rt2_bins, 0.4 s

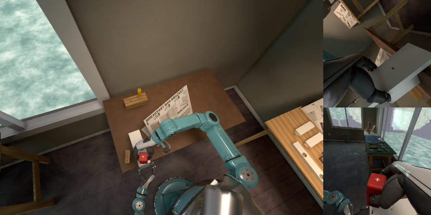R 433 65 1130, -40 39 -83, 73 68 -4, 35, tips 8 21 123, 19 70 125, 3 73 126. L 428 67 856, 95 -30 -8, 30 95 0, 69, tips 15 -6 124, 21 -90 125, 5 -90 125. Base. Camera 328 107 1910, 31 -34 -89, -64 -77 7

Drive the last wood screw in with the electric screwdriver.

0 129 128 125 128 128 128 201 128 128 128 128 128 128 128 128 128 128 128 128 128 128 128 110 128 128 128 128 128 128 128 128 128 128 128 128
